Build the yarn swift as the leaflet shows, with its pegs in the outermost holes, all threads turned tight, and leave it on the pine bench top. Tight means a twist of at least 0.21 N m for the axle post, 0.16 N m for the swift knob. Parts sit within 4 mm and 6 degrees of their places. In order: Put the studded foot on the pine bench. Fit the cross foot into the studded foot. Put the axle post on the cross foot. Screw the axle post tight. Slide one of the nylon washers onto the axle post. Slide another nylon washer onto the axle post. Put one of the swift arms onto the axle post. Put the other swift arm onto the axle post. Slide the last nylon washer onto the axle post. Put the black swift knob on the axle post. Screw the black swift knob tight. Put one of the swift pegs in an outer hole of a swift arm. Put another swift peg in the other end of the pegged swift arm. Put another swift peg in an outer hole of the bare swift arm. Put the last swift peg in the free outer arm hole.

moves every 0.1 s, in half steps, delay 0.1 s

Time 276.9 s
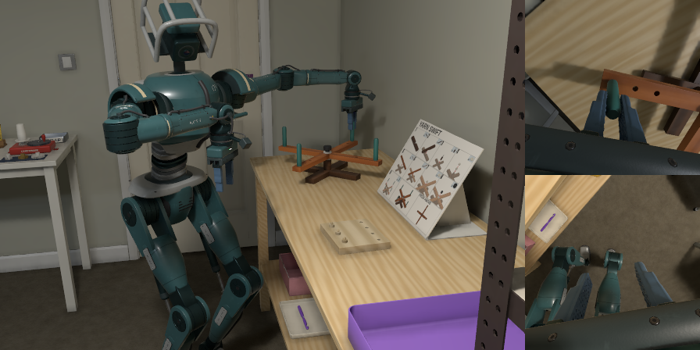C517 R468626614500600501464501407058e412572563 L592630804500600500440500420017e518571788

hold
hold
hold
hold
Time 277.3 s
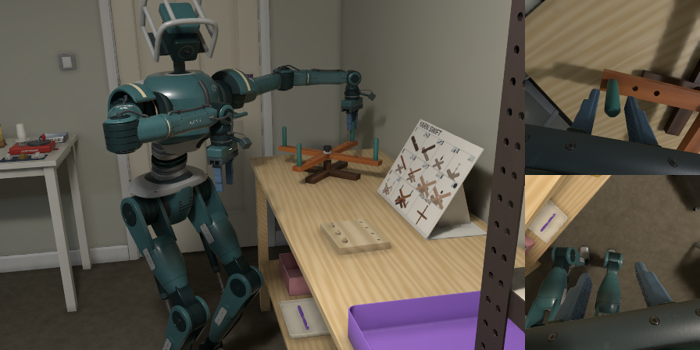C517 R468626614500600501464501407058e412572563 L592630804500600500440500420039e518571788

hold
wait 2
L500494500
L500484500
L500474500
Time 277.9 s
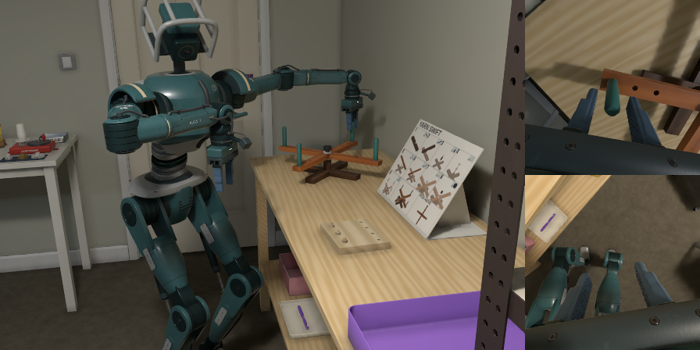C517 R468626614500600501464501407058e412572563 L592630804500600500440500420040e518571788

L500466500
L500458500
L500448500
L500424500
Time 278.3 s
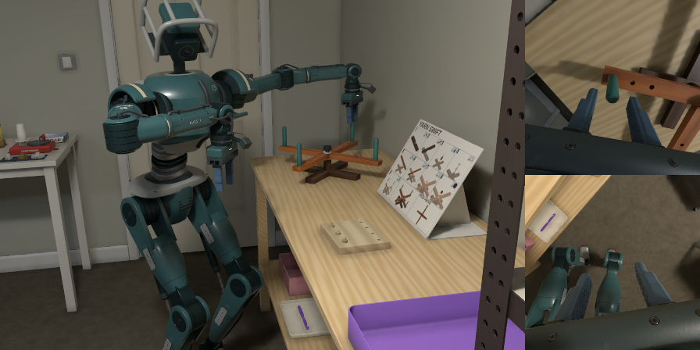C517 R468626614500600501464501407058e412572563 L592622804501600500440500420040e518571788

L499412498
L497430499
L498464501
L501482502
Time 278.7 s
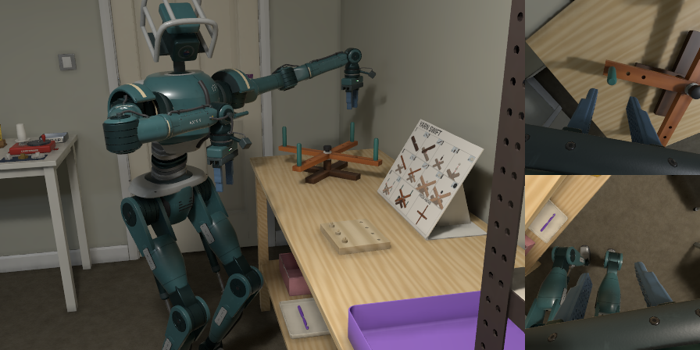C517 R468626614500600501464501407058e412572563 L592607804501600500440500420040e521571786

L500484500
L500482500
L500482500
L500484500
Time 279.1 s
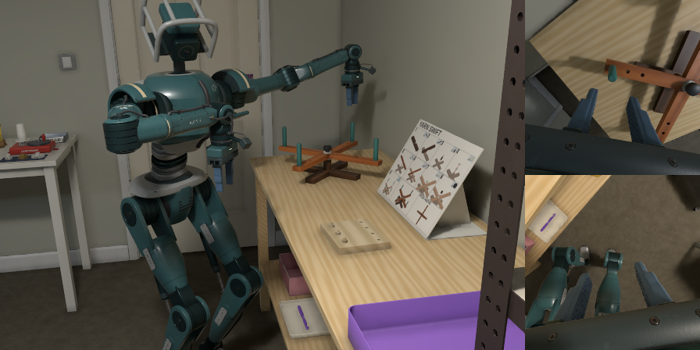C517 R468626614500600501464501407058e412572563 L592603804501600500440500420040e523571784

L500484500
L500482500
L502484499499500503500
L501486497
